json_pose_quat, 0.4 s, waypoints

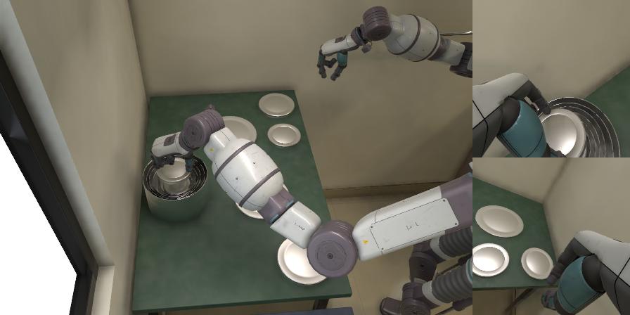R 602 -333 213, 1 0 -100, 100 0 1, 4, tips 21 41 153, 24 75 155, 8 54 93. L 910 269 169, 5 -13 -99, -94 -33 0, 51, tips 21 -10 154, 22 -107 156, 9 -56 79. Base. Camera 358 992 1141, 29 -62 -72, -90 -43 0
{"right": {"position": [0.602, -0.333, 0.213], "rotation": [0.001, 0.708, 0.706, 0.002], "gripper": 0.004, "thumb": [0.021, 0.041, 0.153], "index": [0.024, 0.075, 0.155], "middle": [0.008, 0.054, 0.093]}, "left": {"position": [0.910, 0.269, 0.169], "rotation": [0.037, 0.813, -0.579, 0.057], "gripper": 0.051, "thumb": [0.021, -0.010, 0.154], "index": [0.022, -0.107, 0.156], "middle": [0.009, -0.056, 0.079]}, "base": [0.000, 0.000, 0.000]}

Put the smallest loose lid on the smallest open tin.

{"right": {"thumb": [0.022, 0.040, 0.154], "index": [0.023, 0.075, 0.155]}, "left": {"position": [0.910, 0.268, 0.134], "rotation": [0.042, 0.810, -0.582, 0.058], "gripper": 0.037, "thumb": [0.022, -0.033, 0.152], "index": [0.024, -0.085, 0.155], "middle": [0.008, -0.056, 0.079]}, "base": [0.000, 0.000, 0.001]}
